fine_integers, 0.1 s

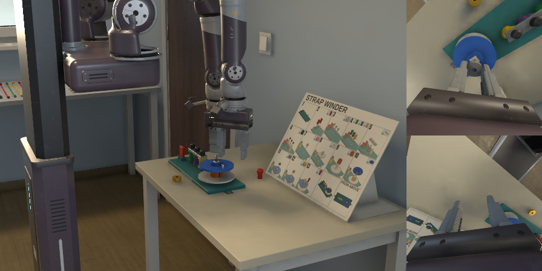R 299 -257 170, -1 1 -100, -71 71 1, 51. L 365 -23 111, 0 1 -100, 70 71 0, 31. Base. Camera -356 -1497 629, 40 87 -28, 91 -42 0
29908,-25665,16951,12009,-29002,-132,5099,36543,-2341,11086,-11900,-29045,-99,3068,0,0,0

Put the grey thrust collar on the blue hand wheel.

29899,-25658,16948,12010,-29001,-132,5099,36531,-2371,10561,-11895,-29033,-35,0,4,1,1
